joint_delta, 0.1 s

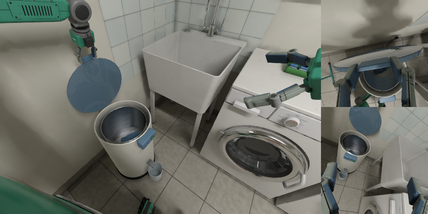R joints 143 47 50 134 89 15 11, 423 -84 1100, 40 74 -55, 91 -27 31, 116. L joints 121 55 51 82 -91 -81 -85, 575 562 965, 9 31 -94, 96 -29 0, 59. Torso joints 270. Base. Camera 118 29 1274, 65 23 -73, 34 -94 0

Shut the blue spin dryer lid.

R500501500500500500499500 L506499497522499498521495 B500500500
